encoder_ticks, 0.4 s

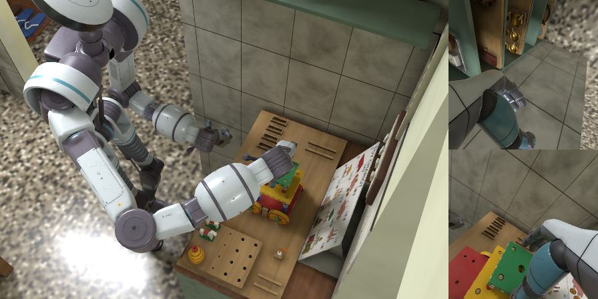R joints 84 41 -71 91 99 -68 -37, 706 -80 1110, 1 0 -100, 15 99 0, 110, tips 21 -7 154, 34 123 155, 9 123 155. L joints -4 2 -17 107 132 100 156, 332 275 711, -44 83 -34, -71 -9 70, 56, tips 22 -19 153, 30 -96 155, 6 -96 154. Torso joints 557. Base. Camera 834 -949 2585, -19 50 -84, 95 31 -3
3000,2511,1241,3086,3176,1279,1631,110,21,-7,154,34,123,155,9,123,155,2002,2076,1858,3261,3555,3180,3826,56,22,-19,153,30,-96,155,6,-96,154,557,0,0,2048

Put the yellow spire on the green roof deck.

3014,2608,1248,3205,3118,1312,1820,102,21,-3,154,34,117,155,9,117,155,2001,2075,1857,3260,3553,3181,3827,56,22,-20,153,30,-96,155,6,-96,154,557,0,0,2048
